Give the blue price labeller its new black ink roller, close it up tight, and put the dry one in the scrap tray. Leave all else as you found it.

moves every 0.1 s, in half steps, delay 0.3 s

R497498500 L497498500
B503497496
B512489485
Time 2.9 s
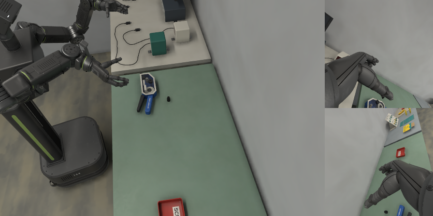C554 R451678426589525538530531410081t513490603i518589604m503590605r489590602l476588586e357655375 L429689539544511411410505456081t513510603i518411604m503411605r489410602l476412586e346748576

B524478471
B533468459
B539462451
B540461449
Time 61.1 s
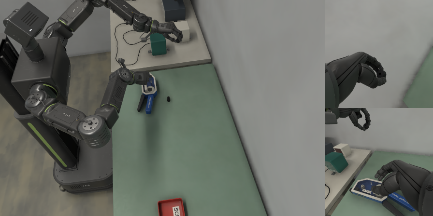C554 R460735471488580559599508510022t513522605i520556605m505557605r491533556l482533550e429689369 L505709506564577498427562529018t513476604i520446605m506446606r491464547l482465543e401675559

R510500481467500483500e491438539
R508498482476502487500e493456529
R505498488485502492500e496472520
hold
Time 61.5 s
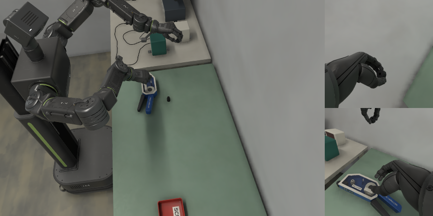C554 R461737468497592539599499511022t513522605i520556605m505557605r491533556l482533550e428676377 L505709506564577498427562529018t513476604i520446605m506446606r491464547l482465543e401675559

hold
hold
hold
hold
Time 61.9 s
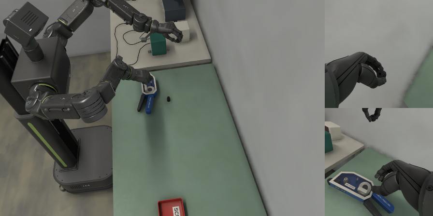C554 R462737467500595533599496510022t513522605i520556605m505557605r491533556l482533550e428672379 L505709506564577498427562529018t513476604i520446605m506446606r491464547l482465543e401675559

hold
hold
R497498497
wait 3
R496516511497500500500
R494534524494498500500
R493556538492498499500
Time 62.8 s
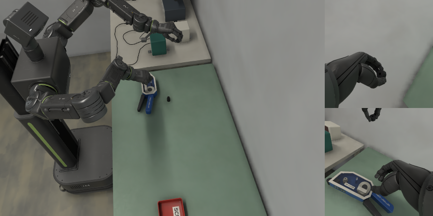C554 R462737466500595532599496510022t513522605i520556605m505557605r491533556l482533550e428672379 L505709506564577498427562529018t513476604i520446605m506446606r491464547l482465543e401675559

R491566545492498499500
R491562542492498499500
R493548532494498500500
R493530519
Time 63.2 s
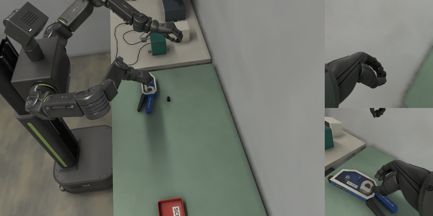C554 R462744471500596529599496511022t513522605i520556605m505557605r491533556l482533550e431675386 L505709506564577498427562529018t513476604i520446605m506446606r491464547l482465543e401675559

hold
hold
R499500498 Lt500489497m500505498
hold
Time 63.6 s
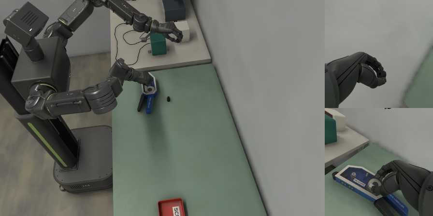C554 R461751475500597526599497512022t513522605i520556605m505557605r491533556l482533550e434678392 L505709506564577498427562529018t513476604i520446605m506446606r491464547l482465543e401675559

hold
hold
Lt502488497
Lm500506498
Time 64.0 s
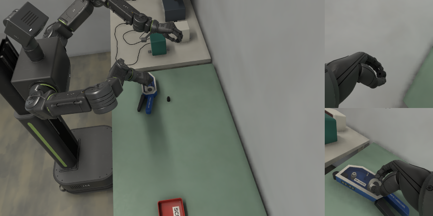C554 R461751475500597526599497512022t513522605i520556605m505557605r491533556l482533550e434679392 L505709506564577498427562529018t512476604i520446605m506446605r491464547l482465543e401675559

Li498508498
Lt501487497
Lt501487496
Lt501486496
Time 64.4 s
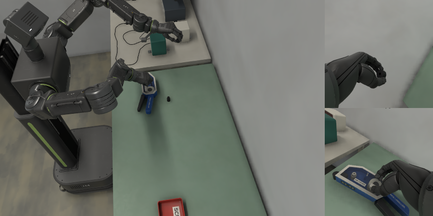C554 R461751475500597526599497512022t513522605i520556605m505557605r491533556l482533550e434679392 L505709506564577498427562529018t513477604i520446605m506447605r491464547l482465543e401675559

hold
hold
R499512498
R500524497
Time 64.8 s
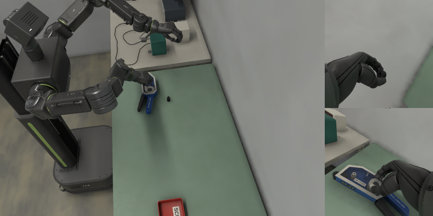C554 R461751475500597526599497512022t513522605i520556605m505557605r491533556l482533550e434679392 L505709506564577498427562529017t512476604i519446605m506447605r491464547l482465543e401675559

R500532497
R500532497
R499530498
R497526500
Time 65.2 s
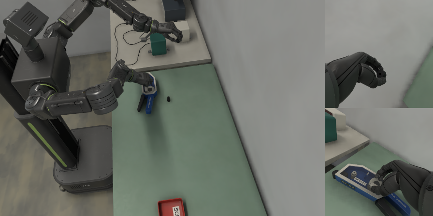C554 R461754475500597526599497512022t513522605i520556605m505557605r491533556l482533550e435681392 L505709506564577498427562529017t512476604i519446605m506447605r491464547l482465543e401675559

R497518500
hold
hold
hold
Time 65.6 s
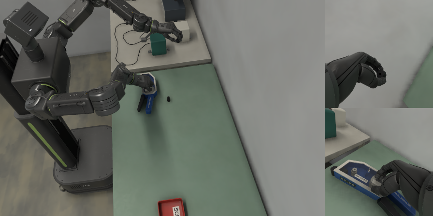C554 R461758475500597526599497512022t513522605i520556605m505557605r491533556l482533550e436684393 L505709506564577498427562529017t512476604i519446605m506447605r491464547l482465543e401675559

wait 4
Rt500506500i500495500m500495500
hold
R499498498t500505500i500495500m500495500
Rt500505500i500495500m500495500
Rt500505500i500494500m500495500
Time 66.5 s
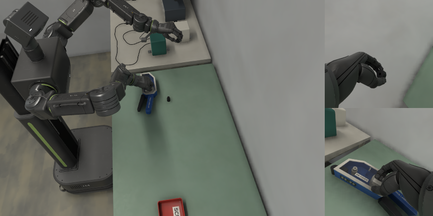C554 R461759475500597526599497512017t513525605i520554605m505555605r491533556l482533550e436684393 L505709506564577498427562529017t512476604i519446605m506447605r491464547l482465543e401675559

Rt500501499i500498499m500499499
R497498500t501507497i499496498m500498498r501500499l500500499
Rt501513495i499494497m499495497r501500497l501500498
Rt502516494i499493497m499494497
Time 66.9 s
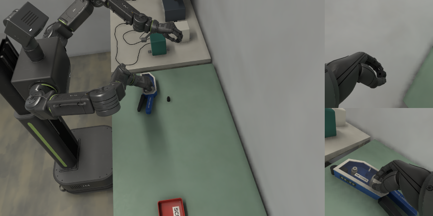C554 R461759475500597526599497512009t513528605i520550606m505550606r491533556l482533550e436684393 L505709506564577498427562529017t512476604i519446605m506447605r491464547l482465543e401675559

Rr500500497l501500498
Rl501500498
Ri498492498m500494498r500500498
Rr500500498l500500498
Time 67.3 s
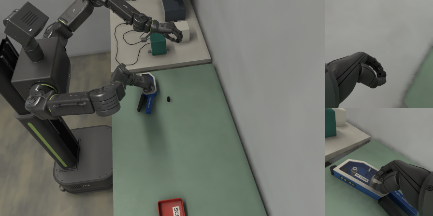C554 R461759475500597526599497512007t513530604i520550605m505550605r492533553l483533548e436684393 L505709506564577498427562529017t512476604i519446605m506447605r491464547l482465543e401675559

hold
Rt501514495i499492497r500500498l500500498
hold
hold
Rr499501499l500501499
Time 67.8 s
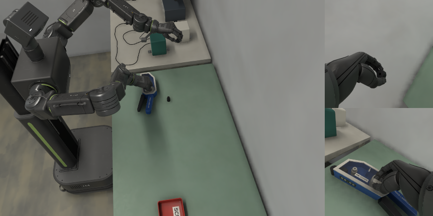C554 R461759475500597526599497512007t513530604i520550606m505550605r492533550l482533545e436684393 L505709506564577498427562529017t512476604i519446605m506447605r491464547l482465543e401675559

R499492498
R497482497
R499468498e492474499
R499454498r500501499l500501499
R520446504 Lt503486496i499508497m499506497
R553446513498500501500
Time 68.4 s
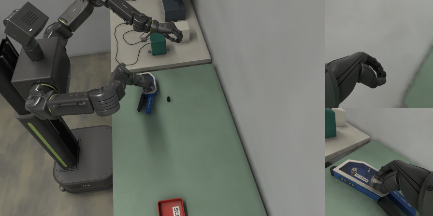C554 R461756475500597526599497512007t513530604i520550605m505550605r491534548l482534544e436682392 L505709506564577498427562529017t512476604i519446605m506447605r491464547l482465543e401675559

R590458523
R618474528
R632486532
R639494534r500501499 Lt500490498i499505499m500503500
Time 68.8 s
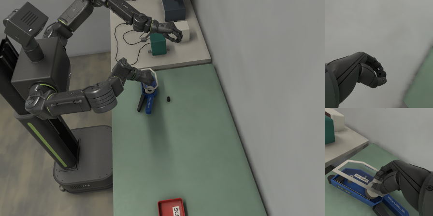C554 R470748477499597525599497512007t512530604i520550605m505550605r492535547l482535543e434678394 L505708506564577498427562529017t514477604i520447605m505447605r491464547l482465543e401675559

R641502532
R641510532 Lt499490497
R621534528 Lm501504498
R588568520
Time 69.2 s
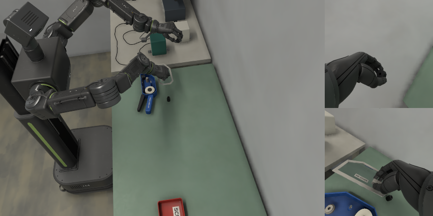C554 R493747482499597525599498513007t512530604i520550605m505550605r492536547l482535543e437682402 L505709506564577498427562529018t513476605i520446605m504446606r491464547l482465543e401675559

R552588511
R524588503
R507572499
R500554497
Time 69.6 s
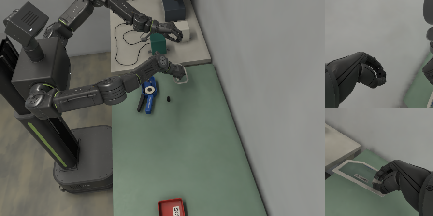C554 R507755486499597525599497513007t512530604i520550605m505550605r492536547l482535543e439694413 L505709506564577498427562528018t512476604i520446605m505446605r491464547l482465543e401675559

R499536498 Li499507498m500505498
R497520500 Lt501489497
hold
R496502498
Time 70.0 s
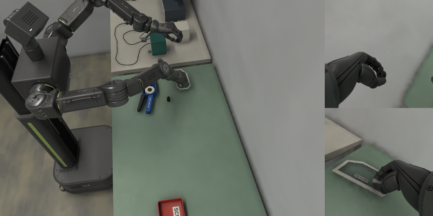C554 R508765486500597525599496512007t512530604i520549605m505550605r492536547l482535543e439700415 L505709506564577498427562529018t512476604i520446605m505446605r491464547l482465543e401675559

hold
Lt501488497m499506498
Rt503514495i498492497 Li499507498
Lm500506498
Lt501487497
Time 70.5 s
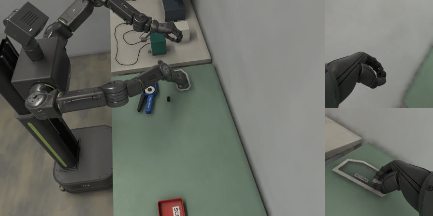C554 R508766486501597526599496512007t512530604i520549605m505550605r492536547l482535543e439701415 L505709506564577498427562529018t512476604i520446605m505446605r491464547l482465543e401675559

hold
hold
Lt502487496
hold
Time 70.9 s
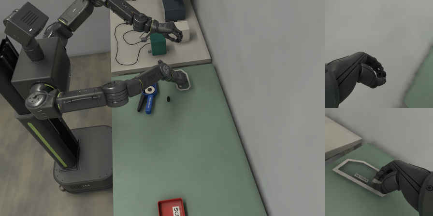C554 R508766486501597526599496512007t513530604i519549605m505550605r492536547l482535543e440701415 L505709506564577498427562529017t512476604i520446605m505446605r491464547l482465543e401675559

hold
Rt501507498i500496499m500497499
Rt499500500i500499500m500499500
Rt500499500i500501500m500501500
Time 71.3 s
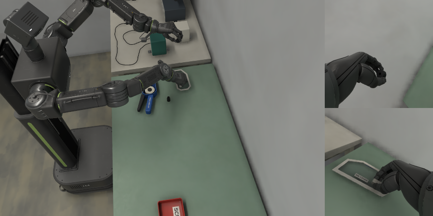C554 R508766486501597526599496512007t513530604i519549605m505550605r492536547l482535543e439701415 L505709506564577498427562529017t513476604i520446605m505446605r491464547l482465543e401675559

Rt500499500i499502500m500502500
Rt500498500i500502500m500503500
Ri500502500
Rm500503501 Lt501487496i498508497
Rm500503501
Rt501499500m500504501
hold
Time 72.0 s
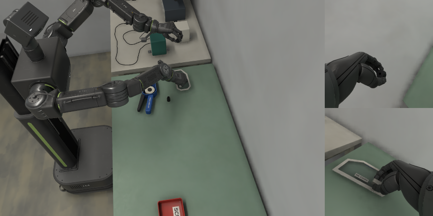C554 R508766486501597526599496512013t512527604i520552605m505552604r492536547l482535543e439701415 L505709506564577498427562529017t513476604i520446605m505446605r491464547l482465543e401675559

Rt500499500
hold
R499494498
R499482498
R499462498
R494440500i500501500m500499500r500499502l500499502
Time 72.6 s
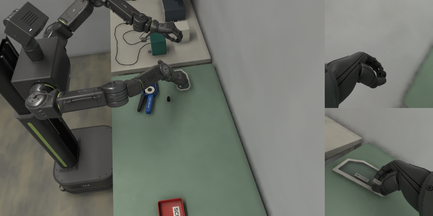C554 R508766486501597525599496512015t513526604i520553605m505554604r492536547l482535543e439701415 L505709506564577498427562529017t513476604i520446605m505447605r491464547l482465543e401675559

R473432502494500500500r500499505l500499503e495446497
R435438510487500498500t500499500r500499504l501498503e492440491
R401456516482502494500l501499504e492444494
R378476523479502494500r500500502
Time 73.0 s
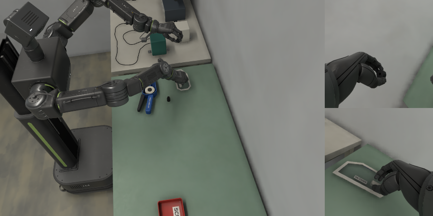C554 R508760486501597526599496512016t513525604i520553605m505555605r492535548l482534544e439696414 L505709506564577498427562529017t513476604i520446605m505447605r491464547l482465543e401675559

R368492524479502494500l500500503
R363500525480500496500r500500502
R365504523480500496500r500500502
R368506524480500496500
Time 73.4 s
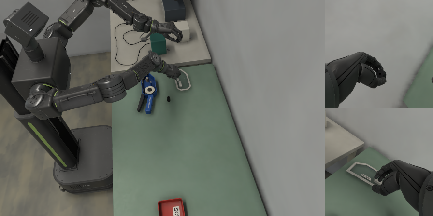C554 R493754489503599517599495512017t512525604i520554606m505554605r492534552l482533548e438687414 L505709506564577498427562529017t513476604i520446605m505447605r491464547l482465543e401675559

R383506521483500496500r500500502
R406504517487500498500
R435504510492500499500
hold
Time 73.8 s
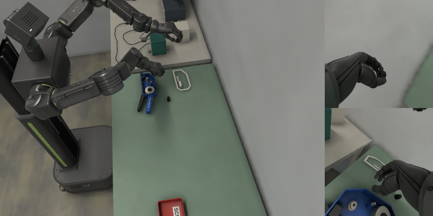C554 R472755492506600506599494512017t512525604i520554606m505554605r492534554l482533550e435682419 L505709506564577498427562529017t513476604i520446605m505447605r491464547l482465543e401675559

hold
hold
hold
hold
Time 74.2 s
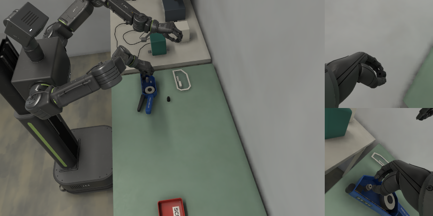C554 R462756494506600501599493512017t512525604i520554606m505554605r492534555l482533550e434680423 L505709506564577498427562528017t513476604i520446605m505447605r491464547l482465543e401675559

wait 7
R497512497499498498500
R499524498
R499532498 Lt500487496i499507498m500507497
R499530498
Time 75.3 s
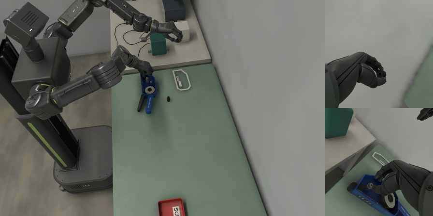C554 R462757494506600501599494513017t512525604i520554606m505554605r492534555l482533550e434681423 L505709506564577498427562528017t513476604i520446605m505447605r491464547l482465543e401675559

R499526498
R497522497e508528501
R497516497
R497508497502500499500
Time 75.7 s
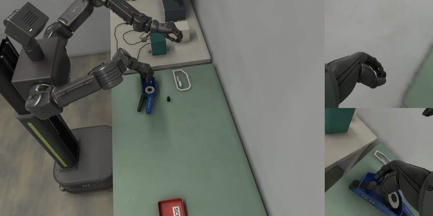C554 R462761494507600500599493513017t512525604i520554606m505554605r492534555l482533550e435683424 L505709506564577498427562528017t512476604i520446605m505447605r491464547l482465543e401675559

hold
hold
hold
hold
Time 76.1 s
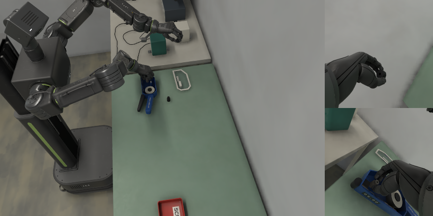C554 R462763494507600501599493513017t512525604i520554606m505554605r492534555l482533550e436686424 L505709506564577498427562529017t512476604i520446605m505447605r491464547l482465543e401675559

R499500498
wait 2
Rt500505500i500494500m500495500
hold
R499496498i500494500m500495500
Rt500501500i500494500m500495500
Ri500498499m500499499 Lt502486496
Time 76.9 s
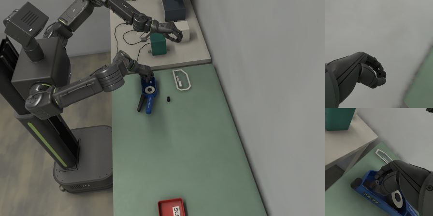C554 R462763494507600501599493513010t513528604i520550606m505551605r492534555l482533550e436686424 L505709506564577498427562528017t512476604i520446605m505447605r491464547l482465543e401675559

Rt501507498i499497498m500498498r500500499
Rt501512496i499497498m500497498r500500497l500500498
Rt502514495i499496498m500496498l501500498
R497500497t501512496i499495498m500494497
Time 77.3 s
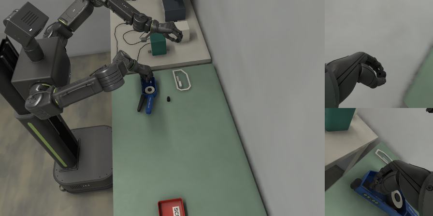C554 R462763494507600501599493513008t512528605i520547605m505549605r492534555l482533550e436686424 L505709506564577498427562528017t512476604i520446605m505447605r491464547l482465543e401675559

Rt501510497r500500498l501500498
Rm499493497r500500498
Rr500500498l500500498
hold
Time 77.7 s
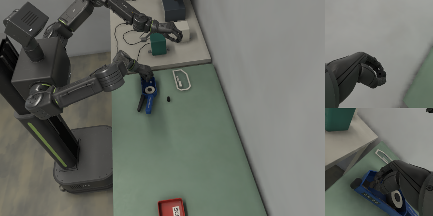C554 R462763494507600501599493513006t513530604i520547605m506550605r492534552l483533547e436686424 L505709506564577498427562528017t512476604i520446605m505447605r491464547l482465543e401675559

Rr500500498l500500498
hold
R499498498
Rr500501498l500501499
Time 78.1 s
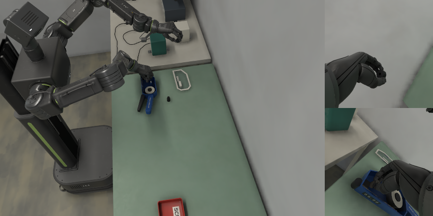C554 R462763494507600501599493513005t513530604i520546605m505550605r492534549l482533544e436686424 L505709506564577498427562528017t512476604i520446605m505447605r491464547l482465543e401675559

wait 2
R499488498
R499476498m500492497r499501499l500501499
R497466497
R497460497
R497448497
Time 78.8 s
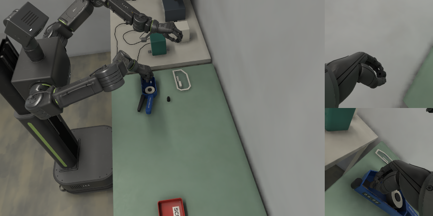C554 R462763494507600501599493513005t513531604i520546605m505550605r492535548l482534544e436685423 L505709506564577498427562528017t512476604i520446605m505447605r491464547l482465543e401675559

R499436493
R507430462503506497500
R512436424505512493500
R520454388508516491500
